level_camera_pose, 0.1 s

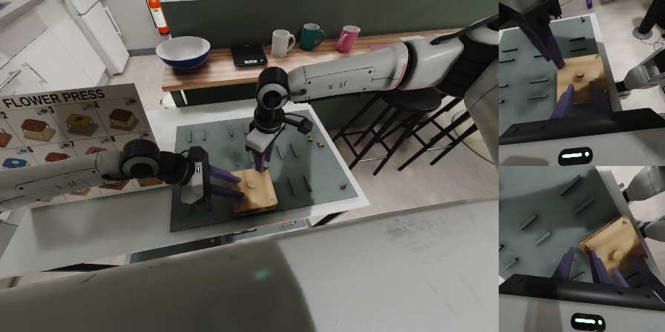R 45 449 299, 0 100 0, -55 0 -83, 38. L -36 452 214, 65 75 13, 19 0 -98, 38. Base. Head -10 57. Camera 527, 0 84 54, 100 0 0
R511612325500600500445500417038 L491613304565575513519500402038 B500500500 E500500

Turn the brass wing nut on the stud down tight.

R511613329500600500445500417038 L491616303564576512519500402038
